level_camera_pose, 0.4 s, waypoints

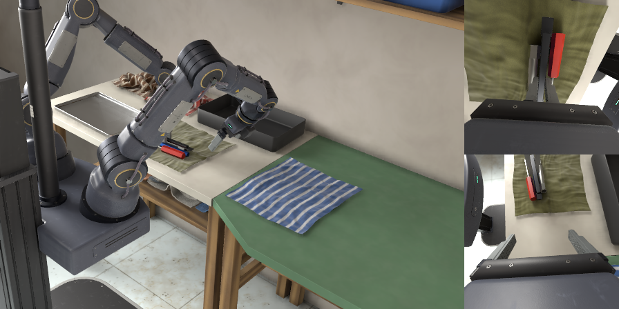R 32 799 1524, -42 84 35, 64 0 77, 110. L -164 878 1672, 1 100 0, -55 1 -83, 13. Base. Camera 919, 3 49 87, 100 -7 0
R508700631458584535564500577110 L459719668501600500445501417013 B500500500

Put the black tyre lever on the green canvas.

L459721668501600500445501417000
